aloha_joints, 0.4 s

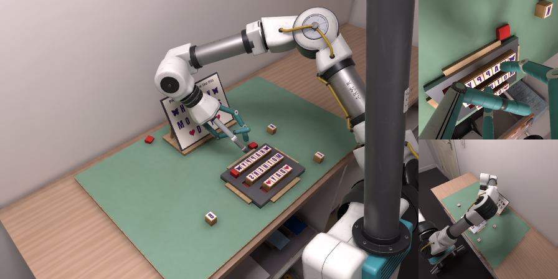R joints 144 15 -136 80 -46 109 -1, 513 -150 74, -47 -43 -77, -57 -51 64, 58, tips 0 53 154, 23 13 199, -23 13 200. Torso joints 152. Base. Camera 17 447 780, 54 -52 -66, -69 -72 0
[2.506, 0.261, -2.378, 1.398, -0.810, 1.895, -0.015, 0.33, 0.000, 0.053, 0.154, 0.023, 0.013, 0.199, -0.023, 0.013, 0.200, 0.152, 0.000, 0.000, 0.000]

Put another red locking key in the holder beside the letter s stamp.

[2.447, 0.629, -2.342, 1.368, -0.796, 1.778, 0.459, 0.33, 0.000, 0.053, 0.155, 0.023, 0.013, 0.199, -0.023, 0.013, 0.200, 0.154, 0.000, 0.000, 0.000]
